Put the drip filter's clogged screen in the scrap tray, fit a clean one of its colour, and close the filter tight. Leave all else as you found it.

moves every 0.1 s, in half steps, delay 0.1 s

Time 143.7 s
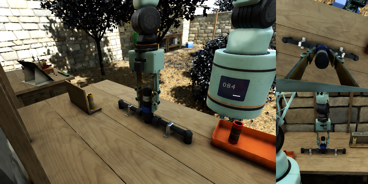C524 R508577388500600500570500428058e528376395

R500502500500576500500
R500502500500576500500
R500502500500576500500
R500502500500576500500
R500502500500576500500
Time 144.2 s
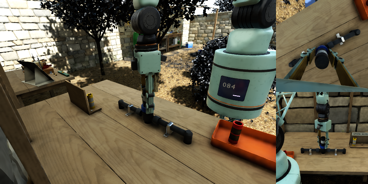C524 R508577388500600500504500400058e528376395

R500502500500576500500
R500502500500576500500
R500502500500576500500
R500502500500574500500
R500502500500576500500
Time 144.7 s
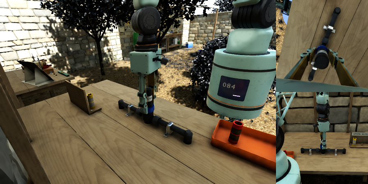C524 R508577388500600500442500419058e527376395

R500502500500576500500
R500502500500576500500
R500502500500576500500
R500502500500574500500
R500502500500576500500
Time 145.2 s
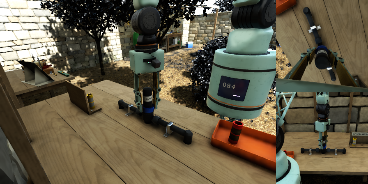C524 R508577388500600500402500479058e527376395

R500502500500576500500
R500502500500576500500
R500502500500576500500
R500502500500574500500
R500502500500576500500
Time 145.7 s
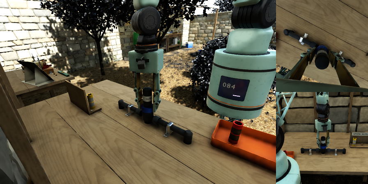C524 R508577388500600500417500555058e527376395

R500502500500576500500
R500502500500560500500
R500502500500530500500
R500502500500508500500
hold
